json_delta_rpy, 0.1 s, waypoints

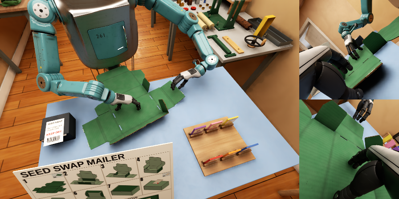R 483 -68 14, 4 5 -100, 36 93 6, 96, tips 19 -14 119, 21 99 125, 4 100 125. L 507 228 43, 1 -53 -85, 0 85 -53, 49, tips 16 -17 124, 21 -80 125, 4 -83 125. Base. Camera 887 -162 667, -50 28 -82, 49 87 0

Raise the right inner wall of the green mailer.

{"right": {"position": {"x": -2.1, "y": -3.9, "z": -18.0}, "rotation": {"roll": -2.8, "pitch": 2.3, "yaw": -0.9}, "grip": 0.99, "thumb": {"thumb_x": 2.0, "thumb_y": 1.0, "thumb_z": 0.0}, "index": {"index_x": 0.0, "index_y": -0.8, "index_z": 0.2}, "middle": {"middle_x": -2.0, "middle_y": -0.8, "middle_z": 2.5}}, "left": {"position": {"x": 2.2, "y": -20.2, "z": -9.6}, "rotation": {"roll": 2.0, "pitch": 0.0, "yaw": -0.1}, "grip": 0.53, "thumb": {"thumb_x": -1.0, "thumb_y": 6.0, "thumb_z": 0.0}, "index": {"index_x": 0.0, "index_y": -3.0, "index_z": 0.0}, "middle": {"middle_x": 0.0, "middle_y": 1.0, "middle_z": 0.0}}, "base": {"forward": 0.0, "left": -0.2, "turn_left": 0.0}}
